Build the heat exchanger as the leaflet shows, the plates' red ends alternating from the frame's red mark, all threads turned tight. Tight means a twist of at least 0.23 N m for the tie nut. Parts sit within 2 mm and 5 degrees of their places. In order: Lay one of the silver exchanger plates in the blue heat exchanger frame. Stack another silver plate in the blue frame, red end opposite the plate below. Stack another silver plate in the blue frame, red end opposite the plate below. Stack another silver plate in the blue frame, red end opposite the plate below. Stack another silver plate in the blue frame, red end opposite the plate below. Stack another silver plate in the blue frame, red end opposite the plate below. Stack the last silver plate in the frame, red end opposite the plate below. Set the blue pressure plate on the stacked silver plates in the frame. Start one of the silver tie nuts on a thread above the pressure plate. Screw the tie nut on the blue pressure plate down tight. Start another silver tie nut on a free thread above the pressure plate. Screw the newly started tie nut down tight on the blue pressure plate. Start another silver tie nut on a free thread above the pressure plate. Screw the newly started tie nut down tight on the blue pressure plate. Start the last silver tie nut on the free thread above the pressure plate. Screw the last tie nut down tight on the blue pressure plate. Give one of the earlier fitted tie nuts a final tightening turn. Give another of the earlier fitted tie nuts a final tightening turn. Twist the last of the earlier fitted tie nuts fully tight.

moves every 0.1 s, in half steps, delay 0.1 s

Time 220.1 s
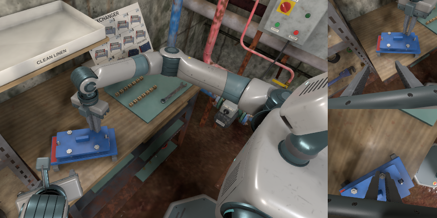C548 R451690386500600500590500457017e523631431 L440662321472577558590500544076e467634201

R501498502500508500500
hold
hold
R501498502500506500512
hold
R503496500
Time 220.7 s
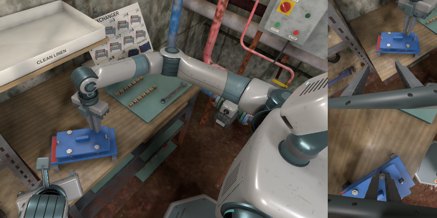C548 R451690386500600500589500454029e523631431 L440662321472577558590500544076e467634201

hold
hold
hold
R503492500
R503482500
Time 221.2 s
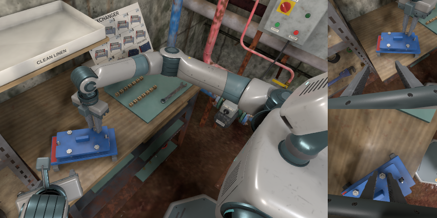C548 R451690386500600500588500453029e523631431 L440662321472577558590500544076e467634201

R498468494500502500500
R490456480500506500500e483468478
R473454458500508500500
R456462433501508502500
R443478412501508502500
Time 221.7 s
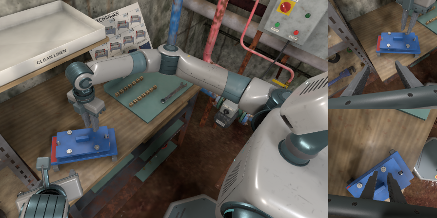C548 R447683380500600500586499450029e519625425 L440662321472577558590500544076e467633201

R434488400501508502500
R435500401498508501500
R443512412498508501500
R457528434500508503500
R473540458501508502500
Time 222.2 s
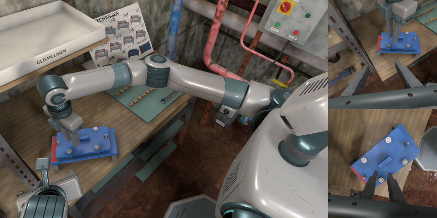C548 R434684361501600499583499445029e508625403 L440662321472577558590500544076e467633201

R487540480
R497532492
R502520499
hold
R503502500
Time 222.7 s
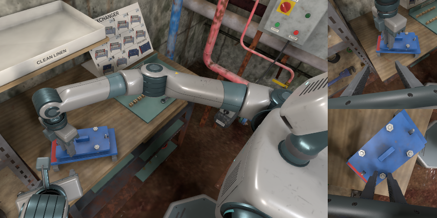C548 R432690359500600500582500443029e507628399 L440662321472577558590500544076e467633201

R503500500
R503498500498500501471
hold
hold
hold
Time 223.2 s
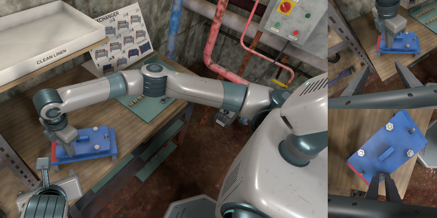C548 R432690358500600500582500443016e507628399 L440662321472577558590500544076e467634201

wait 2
R501498502500530500500e501496494
R501498502500562500500
R501498502501594502500
R502498503501614502500
R502498503500626500500e497506492
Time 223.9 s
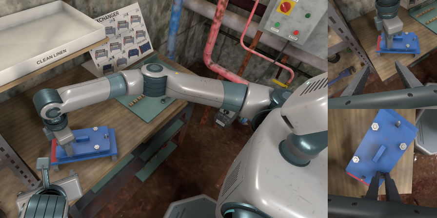C548 R432690358500600500550500413016e508629399 L440662321472577558590500544076e467633201

R502498503500630500500
R502498503500632500500
R502498503500632500500
R501498502500632500500e497504490
R501498502500630500500
